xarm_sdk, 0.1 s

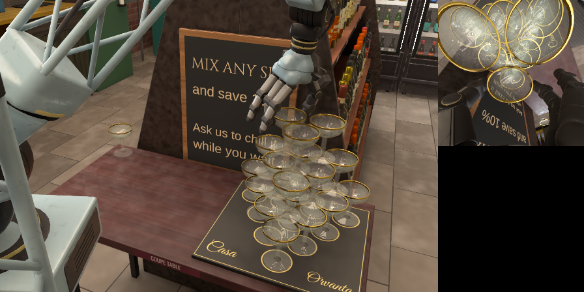R 571 -494 320, 10 7 -99, -49 87 1, 82, tips 0 -55 176, 30 94 176, 0 50 178, -30 95 176. Base. Camera -348 -346 721, 88 3 -48, 4 -100 2
arm.set_servo_cartesian([570.9, -494.0, 320.3, 179.3, 7.2, -150.9])
arm.set_gripper_position(457)
arm.move_thumb(0.0, -55.4, 176.2)
arm.move_index(30.3, 94.1, 176.0)
arm.move_middle(0.0, 49.9, 178.3)
arm.move_ring(-30.3, 95.1, 176.4)
base.move(0.0, 0.0, 0.0)

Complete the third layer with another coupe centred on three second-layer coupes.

arm.set_servo_cartesian([570.8, -493.9, 320.4, 179.4, 7.2, -150.9])
arm.set_gripper_position(515)
arm.move_thumb(0.0, -64.0, 177.2)
arm.move_index(30.3, 100.6, 173.0)
arm.move_middle(0.0, 55.9, 178.3)
arm.move_ring(-30.3, 101.6, 172.9)
base.move(0.1, 0.0, 0.0)
